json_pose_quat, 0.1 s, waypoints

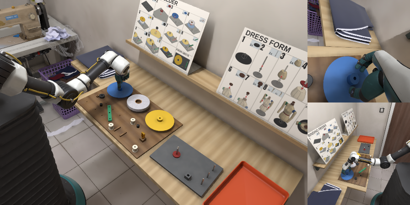R 614 -134 64, 0 0 -100, 77 64 0, 46, tips 15 16 124, 24 77 125, 6 77 125, -10 40 66, -21 39 60. Base. Camera -214 -892 919, 64 40 -66, 58 -81 8
{"arm": {"position": [0.614, -0.134, 0.064], "rotation": [0.002, 0.427, 0.904, -0.001], "gripper": 0.046, "thumb": [0.015, 0.016, 0.124], "index": [0.024, 0.077, 0.125], "middle": [0.006, 0.077, 0.125], "ring": [-0.010, 0.040, 0.066], "little": [-0.021, 0.039, 0.060]}, "base": [0.000, 0.000, 0.000]}

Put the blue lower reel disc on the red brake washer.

{"arm": {"position": [0.614, -0.134, 0.050], "ring": [-0.009, 0.040, 0.065]}}
